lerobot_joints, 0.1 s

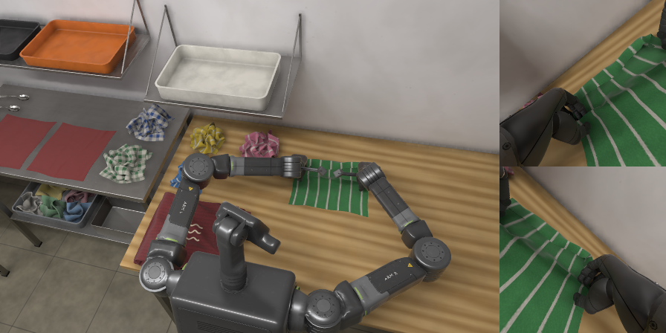R joints 101 52 -87 91 64 -60 41, 655 -274 15, 3 0 -100, 100 7 3, 24, tips 15 28 124, 21 67 125, 4 67 125, -12 65 122, -28 67 110. L joints 117 3 -111 75 68 -65 84, 647 -54 14, 3 0 -100, -100 -4 -3, 12, tips 16 -36 122, 21 -61 124, 4 -65 125, -12 -61 122, -27 -63 110. Torso joints 133. Base. Camera -302 -254 1293, 58 24 -78, 27 -96 -10
{"right_j1.pos": 100.8, "right_j2.pos": 52.3, "right_j3.pos": -86.6, "right_j4.pos": 91.2, "right_j5.pos": 63.6, "right_j6.pos": -59.7, "right_j7.pos": 41.2, "right_grip.pos": 25, "right_thumb_x.pos": 15.1, "right_thumb_y.pos": 27.8, "right_thumb_z.pos": 123.9, "right_index_x.pos": 21.1, "right_index_y.pos": 67.1, "right_index_z.pos": 125.3, "right_middle_x.pos": 4.2, "right_middle_y.pos": 67.3, "right_middle_z.pos": 125.3, "right_ring_x.pos": -12.5, "right_ring_y.pos": 65.3, "right_ring_z.pos": 121.6, "right_little_x.pos": -28.1, "right_little_y.pos": 67.4, "right_little_z.pos": 109.7, "left_j1.pos": 117.1, "left_j2.pos": 2.7, "left_j3.pos": -111.3, "left_j4.pos": 74.6, "left_j5.pos": 68.3, "left_j6.pos": -64.6, "left_j7.pos": 83.9, "left_grip.pos": 12, "left_thumb_x.pos": 15.7, "left_thumb_y.pos": -36.2, "left_thumb_z.pos": 122.4, "left_index_x.pos": 20.5, "left_index_y.pos": -60.7, "left_index_z.pos": 124.1, "left_middle_x.pos": 4.3, "left_middle_y.pos": -65.4, "left_middle_z.pos": 124.5, "left_ring_x.pos": -12.4, "left_ring_y.pos": -61.2, "left_ring_z.pos": 121.9, "left_little_x.pos": -27.1, "left_little_y.pos": -63.2, "left_little_z.pos": 109.6, "t1.pos": 133.2, "forward.pos": 0.0, "left.pos": 0.0, "turn_left.pos": 0.0}

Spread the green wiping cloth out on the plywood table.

{"right_j1.pos": 100.7, "right_j2.pos": 52.3, "right_j3.pos": -86.7, "right_j4.pos": 91.2, "right_j5.pos": 63.4, "right_j6.pos": -59.5, "right_j7.pos": 41.3, "right_grip.pos": 2, "right_thumb_x.pos": 17.2, "right_thumb_y.pos": 46.3, "right_thumb_z.pos": 118.2, "right_index_x.pos": 21.1, "right_index_y.pos": 58.4, "right_index_z.pos": 122.2, "right_middle_x.pos": 4.2, "right_middle_y.pos": 62.7, "right_middle_z.pos": 123.2, "right_ring_x.pos": -12.5, "right_ring_y.pos": 63.2, "right_ring_z.pos": 121.5, "right_little_x.pos": -27.9, "right_little_y.pos": 65.4, "right_little_z.pos": 109.7, "left_j1.pos": 117.1, "left_j2.pos": 2.6, "left_j3.pos": -111.4, "left_j4.pos": 74.5, "left_j5.pos": 68.3, "left_j6.pos": -64.5, "left_j7.pos": 83.9, "left_grip.pos": 16, "left_thumb_x.pos": 15.0, "left_thumb_y.pos": -33.2, "left_thumb_z.pos": 123.9, "left_index_x.pos": 20.5, "left_index_y.pos": -61.7, "left_index_z.pos": 124.6, "left_middle_x.pos": 4.3, "left_middle_y.pos": -65.2, "left_middle_z.pos": 124.7, "left_ring_x.pos": -12.4, "left_ring_y.pos": -59.8, "left_ring_z.pos": 121.8, "left_little_x.pos": -27.2, "left_little_y.pos": -61.7, "left_little_z.pos": 109.6, "t1.pos": 133.0, "forward.pos": 0.1, "left.pos": 0.0, "turn_left.pos": 0.0}
